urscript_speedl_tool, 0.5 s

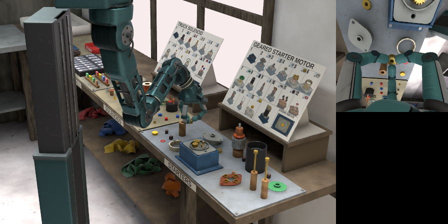R 86 836 1816, 0 100 1, -100 0 -7, 16, tips 0 -16 137, 14 8 136, -15 9 137. Base. Camera 951, 0 40 92, 100 0 0

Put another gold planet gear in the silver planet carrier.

speedl(in_tool([0.208, -0.065, 0.013, 0.00, 0.01, 0.33]), a=5)
rq_move(253)
set_thumb([0.000, 0.000, 0.000])
set_index([0.000, 0.000, 0.000])
set_middle([0.000, 0.000, 0.000])
set_base([0.000, 0.000, 0.000])
